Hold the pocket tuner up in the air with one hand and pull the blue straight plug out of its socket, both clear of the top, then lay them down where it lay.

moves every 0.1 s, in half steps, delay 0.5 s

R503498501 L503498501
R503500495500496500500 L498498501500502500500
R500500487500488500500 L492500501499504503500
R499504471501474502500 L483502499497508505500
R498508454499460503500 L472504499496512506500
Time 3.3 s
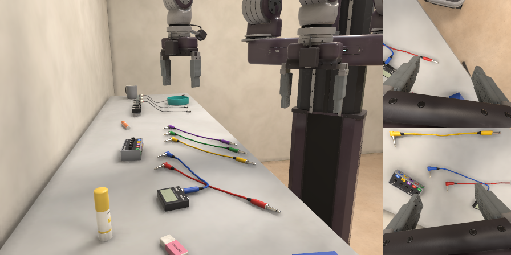C515 R493530473500600501581500441094e522413492 L562536409500600500580500440094e590418429

R497514446498450501500 L465506497496514506500
R494516443498446501500 L461508498496516508500
R495518441499444503500 L461510498496516508500
R496518442499444503500 L461510498494516508500
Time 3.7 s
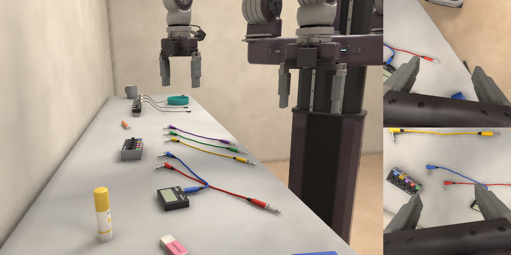C515 R493530469500600501586500450094e522414490 L559536409498600499578501438094e590419429

R496520442498444501500 L462510500495516510500
R496522442498444501500 L462512500497518509500
R496524442496444501500 L461514498497518509500
R496526442496444501500 L461514498497516509500
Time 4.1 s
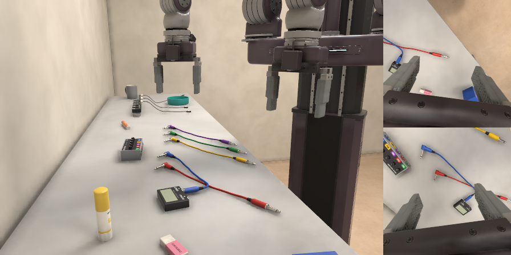C515 R491534457499600500599501487094e520419482 L551538408494600496570502429094e586422430

R496526444498444501500 L464514499497516509500
R497528446498444501500 L465514501497516509500
R497530446496444501500 L464514499497516509500
R497532446496444501500 L464516499499516509500
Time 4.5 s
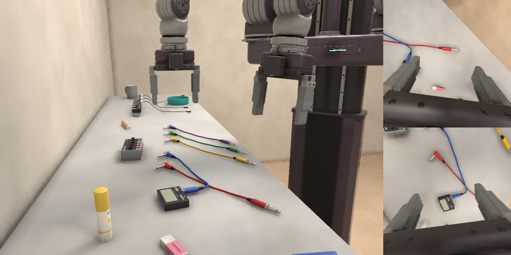C515 R489539444499600499596501529094e519426474 L542541408487599495560504420094e582426430

R498534448496446501500 L464516499499516509500
R496534449496446501500 L465518501497516509500
R496536451498444501500 L465518501497516511500
R497538453498444501500 L466516501499518511500
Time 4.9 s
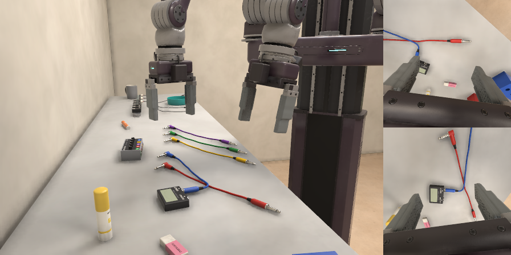C515 R488546432500600498575501566094e517435467 L534545407480598495550505413094e579431429

R498542456496444501500 L466518501499518509500
R499544458496444501500 L466520501499516509500
R498546463498446501500 L466520501501516510500
R498548469497448499500 L468520500501516510500
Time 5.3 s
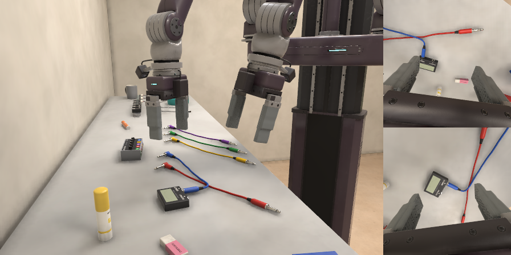C515 R487553421501600498542501591094e516446460 L525549407473596496538507408094e576437429

R499546477497452499500 L473516501501514508500
R501540485498460501500 L479514501500512506500
R502530493496472501500 L485510501500508506500
R502518499498482501500 L492506501499504504500
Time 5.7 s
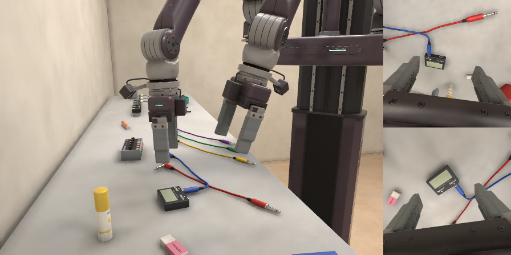C515 R486563412503600498502502600094e515461455 L518554407467594500526509404094e574444428

R503508501498490501500 L498502501501502502500
hold
hold
hold
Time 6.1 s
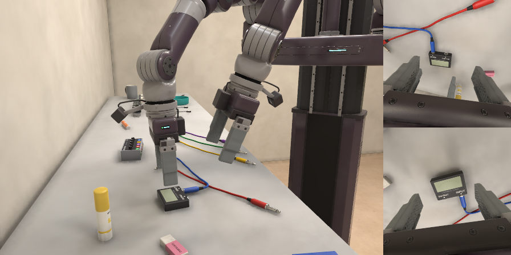C515 R486572408504600498472503596094e515473454 L512557407463593503516510402094e573451427

hold
hold
R503496501 L505498503
L505496503
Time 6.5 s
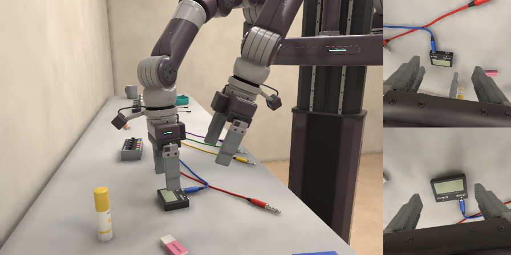C515 R486574408504600498468504595094e515474454 L512558407462592504515511402094e573452426

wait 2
R503500503
R504514505503500501500
R504530505
R504542505503500501500
R504546507503500501500
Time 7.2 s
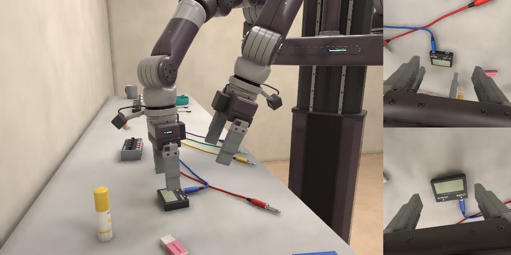C515 R486573408504600498468504595094e515474454 L512558407462592504515511402094e574451427

R504540505503500501500
R501530504503500501500
R501514502
R503504501
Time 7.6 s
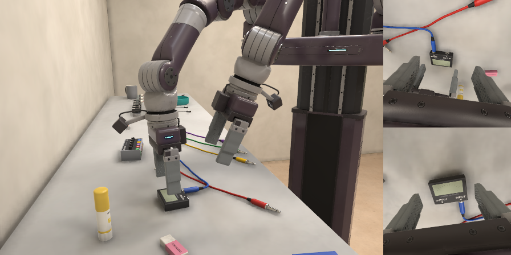C515 R486578408504600499468502595094e516480454 L512558407462592504515511402094e574451427

hold
hold
hold
R503498501500500500460
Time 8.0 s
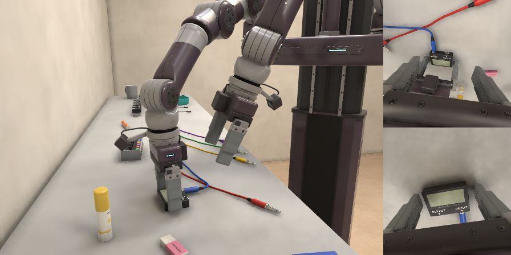C515 R486586409504600502468500595094e516489454 L512558407462592504515511402094e574451427

R503498501500500500460
R503498501500498500460
R503498503501500502490
R503496503501500502490
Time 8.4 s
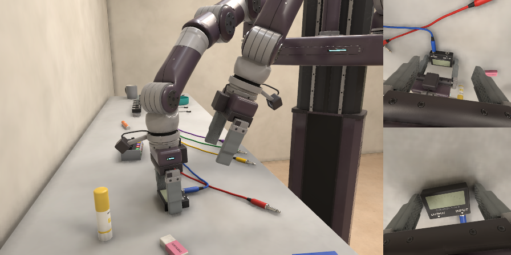C515 R486587409503600501468500595094e517489454 L512558407462592504515511402094e574451427

R503488503500500500490 L497498505
R501474502 L494500513
R500454500500504500500 L487500523
R502440499500510500500 L480498530499500503500
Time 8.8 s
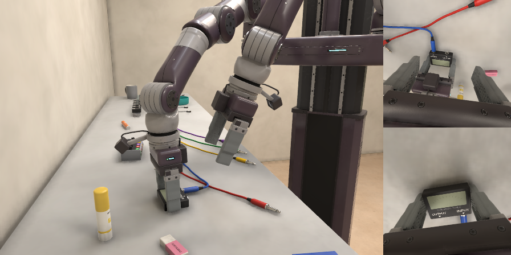C515 R486587409503600502467500595075e517489454 L512558407462592504515511402094e574451427

R502432499500518500500 L477498533
R500434500500522500500 L477498533
R500448500502518499500 L483498525
R502466499502514499500 L489498516
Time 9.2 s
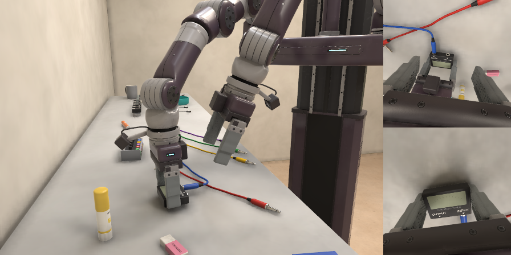C515 R486582409503600501469500595075e516483454 L510558410462592504515511402094e572452428

R502482499 L496498508
hold
hold
hold
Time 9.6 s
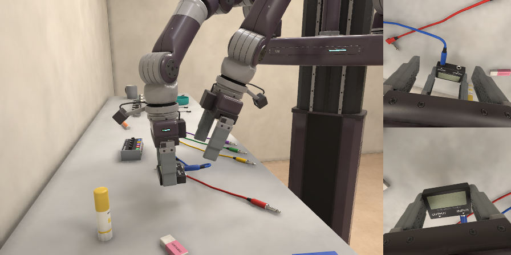C515 R485570408503600501482500598075e516470453 L505558416461592504515510402094e569452432

hold
L503498501
hold
L503498501500500500477
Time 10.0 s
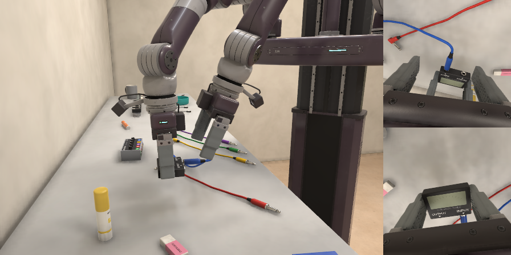C515 R485568408503600501485499599075e516469453 L504558417461592504515510402094e569452433

L497506499
L489518497499502503462
L482528496
L480534496499502503486
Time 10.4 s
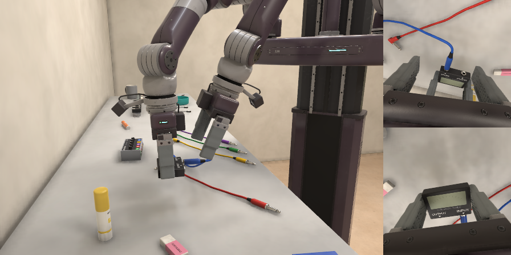C515 R485568408503600501485500599075e516469453 L504558417461592504515510402094e569452433

L485528499
L492518501
L496508501
L503502501501500502500
